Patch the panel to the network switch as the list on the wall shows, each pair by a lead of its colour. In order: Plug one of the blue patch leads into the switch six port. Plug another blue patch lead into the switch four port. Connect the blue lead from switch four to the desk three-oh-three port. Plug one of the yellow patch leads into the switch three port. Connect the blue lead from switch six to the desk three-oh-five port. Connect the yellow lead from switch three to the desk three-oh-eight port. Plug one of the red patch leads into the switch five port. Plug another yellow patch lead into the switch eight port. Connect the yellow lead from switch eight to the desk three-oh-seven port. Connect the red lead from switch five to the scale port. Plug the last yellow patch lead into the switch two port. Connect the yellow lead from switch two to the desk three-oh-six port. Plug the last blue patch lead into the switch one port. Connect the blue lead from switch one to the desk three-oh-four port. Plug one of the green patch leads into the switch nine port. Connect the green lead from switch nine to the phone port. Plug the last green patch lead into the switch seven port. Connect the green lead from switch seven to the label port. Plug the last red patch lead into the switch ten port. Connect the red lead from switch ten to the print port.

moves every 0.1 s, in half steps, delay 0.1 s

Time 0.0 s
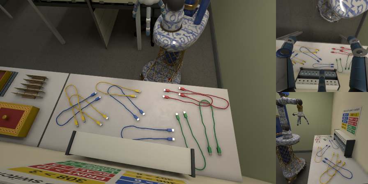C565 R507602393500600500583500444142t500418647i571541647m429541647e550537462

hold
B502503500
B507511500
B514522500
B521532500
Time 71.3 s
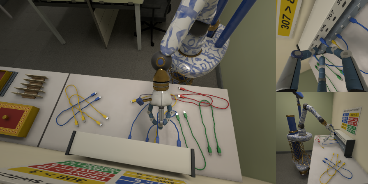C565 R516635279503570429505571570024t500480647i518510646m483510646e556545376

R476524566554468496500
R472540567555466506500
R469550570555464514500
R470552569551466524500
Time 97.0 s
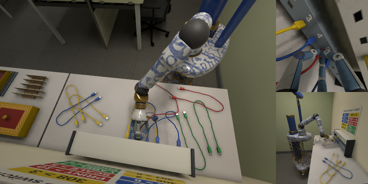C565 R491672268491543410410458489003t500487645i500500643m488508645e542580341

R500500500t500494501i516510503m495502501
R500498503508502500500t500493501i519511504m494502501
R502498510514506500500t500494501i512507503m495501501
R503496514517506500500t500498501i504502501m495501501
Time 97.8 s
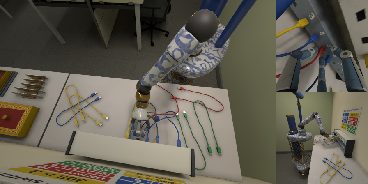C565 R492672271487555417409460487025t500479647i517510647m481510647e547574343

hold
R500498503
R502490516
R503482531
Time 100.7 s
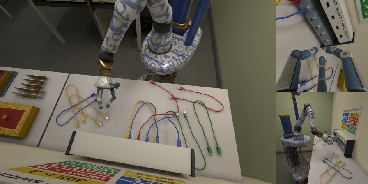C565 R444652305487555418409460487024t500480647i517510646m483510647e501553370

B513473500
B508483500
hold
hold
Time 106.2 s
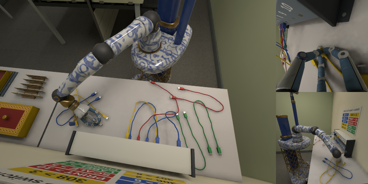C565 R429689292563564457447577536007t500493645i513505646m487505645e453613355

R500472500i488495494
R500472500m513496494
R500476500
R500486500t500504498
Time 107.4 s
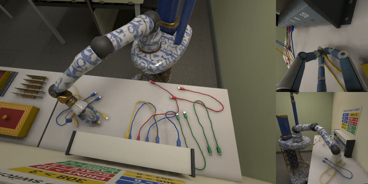C565 R429680294561564454449577538006t500494645i513505645m487505645e455602355

R549476536499534499500m520493488e555402503
R581488525500544497500i480493488e575400503
R604496516500550497500e582402510
R611500515498552496500e581412517
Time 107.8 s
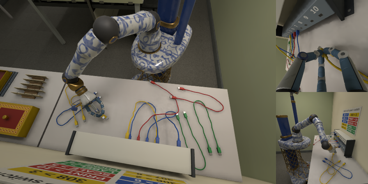C565 R442675301544562435464578551006t500495645i513505645m487505645e472575357

R606492516498556496500e583420524
R594480515499560499500e587424531
R565466504499558499500e583434535
R520456485499552499500
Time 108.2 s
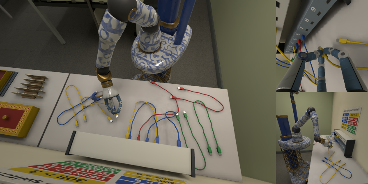C565 R461673303517560422487580558006t500495644i513505645m487505645e486562361

R491468461499542499500t500507496
R486496442499528499500
R486518434499516499500
R487530432500512500500
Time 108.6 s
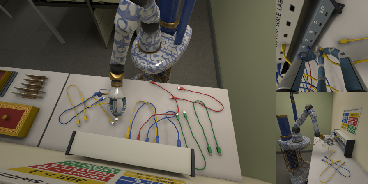C565 R462668294491559420507581559006t500495645i513505645m487505645e497558362

R490528444499510501500
R492520459499506501500i479494488m520494488
R494512475
R497506489500502500500t500506497m521494488
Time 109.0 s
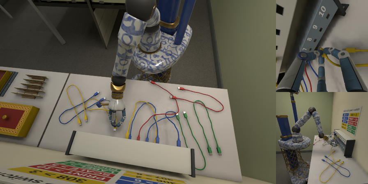C565 R460673284487559420510581558006t500495645i513505645m487505645e498563356

hold
Ri479494488
hold
R497498494
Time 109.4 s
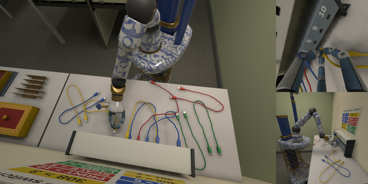C565 R460673282486559421511581558006t500494645i513505645m487505645e499564355

R493496482497502500500i479495488
R492498473496502499500
R494498475
R495498479
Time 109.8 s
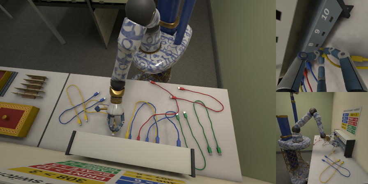C565 R458673277486558420512582557006t500495645i512506645m487505645e498566354

R497498480
R498500484
Rt500505497m521494488
hold
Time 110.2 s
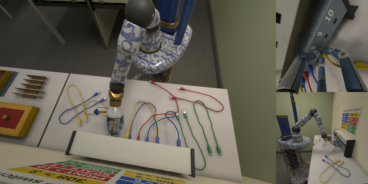C565 R458673275486558420512582557006t500495644i513506645m488506645e498567353

hold
hold
Rt500504498i478495488
hold
Ri478495487
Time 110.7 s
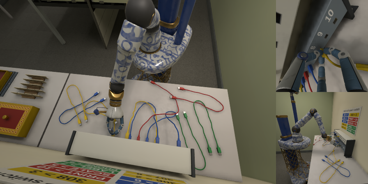C565 R458673275486558420512582557006t500495644i512506645m488506645e498567353

R498498496500502500500t500508495i473492482m526491482
R500498494501504499500t500516490i465486472m534485472
R500498492503504500500t500517489i464486470m535485470
R498500487i464486469m535485470
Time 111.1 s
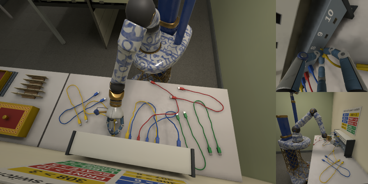C565 R458673275485559420513581557004t500496644i512506645m488506645e498566353

R497502483500502500500t500515490
R497506483
R497506480t500514491i464486470m535485471
R495504482i465486471
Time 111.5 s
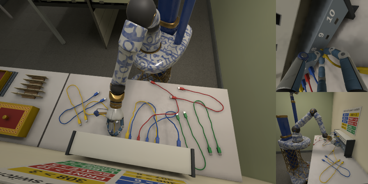C565 R458673273484559421514581558004t500497643i512506645m488506645e498567353

R495504487t500520485i468483474m532483474
hold
hold
hold
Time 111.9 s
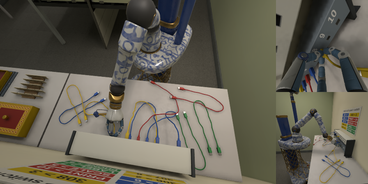C565 R458673272484559421514581558004t500497643i512505645m488506645e498567353

hold
hold
R497502494t500511493i480490488m519489488
R499500499t500501499i498499499m502499499
R499500499500500500500t500499500i501500500m500501500
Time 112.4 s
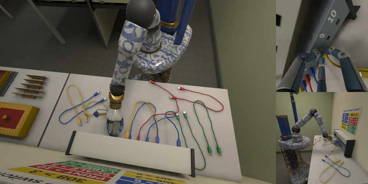C565 R458673272484559421514581558004t500497643i512506645m487506645e498567353

R499500499t500499500i501501500m499501500
R499498507t500498500i501501500
R500496514497498500500t500497500i501501500m499501500
R502496518497496500500t500489501i504503500m496503500
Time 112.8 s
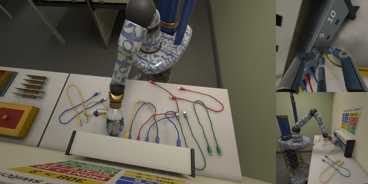C565 R458672273484559421513581557009t500495643i515507646m485507646e498566353

R502496518497496500500t500488502i504504500m495504500
R500496511t500490503i503503501m496503501
Rt500495502i500501501m499501501
Rm502499501
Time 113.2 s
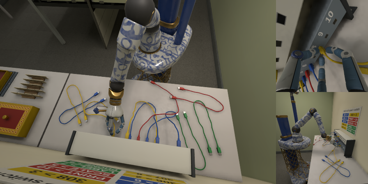C565 R458672276486557419512582556025t500482646i518510646m481511647e497565354

Rt500498500
R500500503t500499500
R503492517m501500500
R505480532
R507470542500494506500
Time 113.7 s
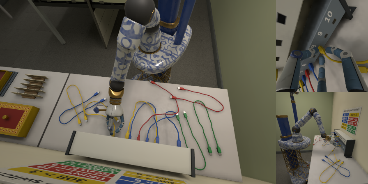C565 R458671278486558419512582556023t500481646i517510647m483510647e498564355

R507464548503488511500
R508456558505482515500
R508448563506474523500
R504454559506466531500
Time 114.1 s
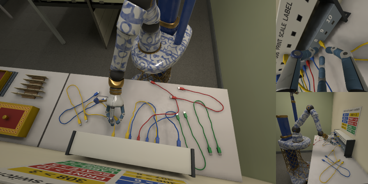C565 R460663288488558419501581558023t500481646i517510647m483510647e499556364

R500468550506458537500
R494484538506456539500
R489496529505454541500
R488504521504454540500
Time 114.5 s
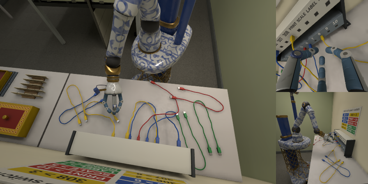C565 R460655301497560420457572555023t500481646i517510647m483510647e498549374

R486508514502454538500e490510482
R486510512502454538500
R485514510501454540500
R483516509498454540500
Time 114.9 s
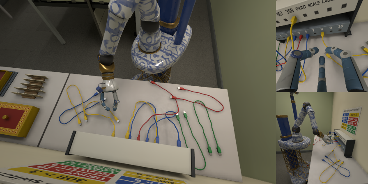C565 R458657304506562421425555537023t500481646i517510647m483510647e496551371

R485518507497454538500
R486518506497452538500
R483518506497452538500
R483520506494454538500
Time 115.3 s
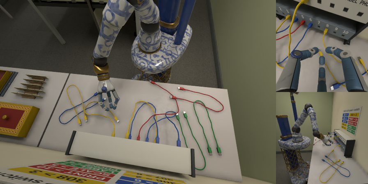C565 R454661306517564425403525500023t500481646i517510647m483510647e491557365

R485522505492454537500
R486524503492452537500
R487526502492452537500e484532473
R490530502489452537500e485534472
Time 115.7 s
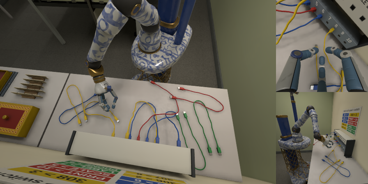C565 R452666307524565428405500469023t500481646i517510647m483510647e487561361

R493536499489454534500
R496548493489458531500
R501556487491462527500
R504546487492472520500
